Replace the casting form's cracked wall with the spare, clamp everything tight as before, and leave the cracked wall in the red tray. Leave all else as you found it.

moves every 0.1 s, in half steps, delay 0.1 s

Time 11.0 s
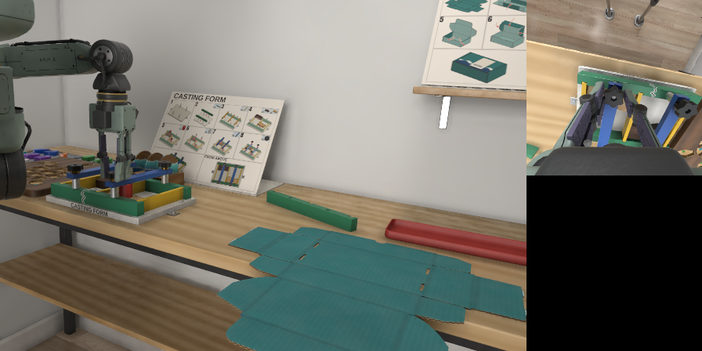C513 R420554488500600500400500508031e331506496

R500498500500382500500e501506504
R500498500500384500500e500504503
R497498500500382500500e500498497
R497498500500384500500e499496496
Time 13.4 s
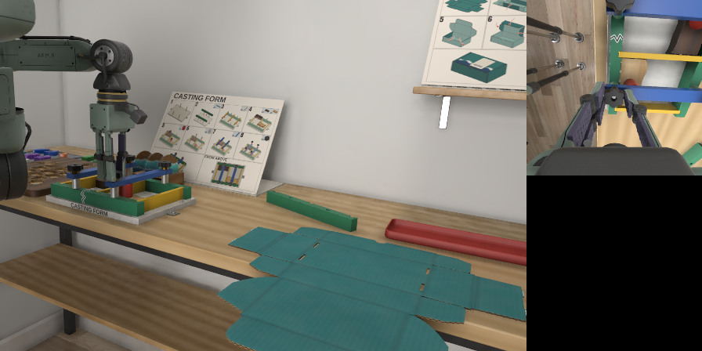C513 R420554488500600500542500591031e330501492

R499494496500520500500
R499494496499560498500
R499494498499600498500
R501502502500618500500
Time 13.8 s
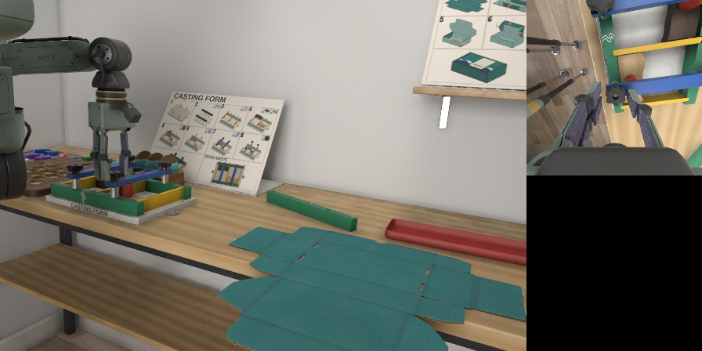C513 R420553488501600500574499567042e331510498

R501502502501622502500e519544535
R500502500501622502500e507510510
R499500498500620500500e498496497
R499502498500622500500e499500498
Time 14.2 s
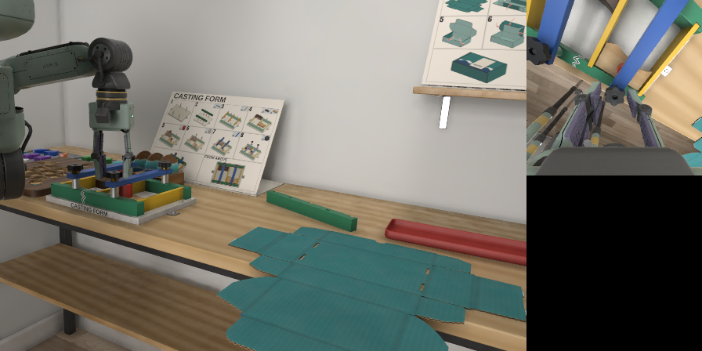C513 R420553488500600500600500496042e333515502

R500500500500622500500e500498500
R500500500500624500500e501502502
R500500500500622500500e500494497
R500500500500620500500e500494497
